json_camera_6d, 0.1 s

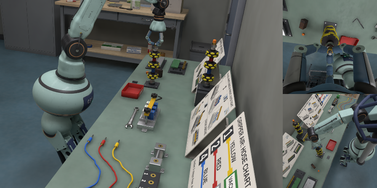R 87 -291 1828, -8 91 41, -55 30 -78, 16, tips 0 -16 132, 13 8 132, -15 8 132. Base. Camera 755, 8 -91 -42
{"arm": {"position": [0.087, -0.291, 1.828], "rotation": [0.828, 0.295, -0.477, -0.555, 0.302, -0.775], "gripper": 0.016, "thumb": [0.000, -0.016, 0.132], "index": [0.013, 0.008, 0.132], "middle": [-0.015, 0.008, 0.132]}, "base": [0.000, 0.000, 0.000]}

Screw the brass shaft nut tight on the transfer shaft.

{"arm": {"position": [0.087, -0.291, 1.828], "rotation": [0.987, 0.133, -0.085, -0.133, 0.406, -0.904], "gripper": 0.026, "thumb": [0.000, -0.020, 0.132], "index": [0.017, 0.011, 0.132], "middle": [-0.019, 0.010, 0.132]}, "base": [0.000, 0.000, 0.000]}
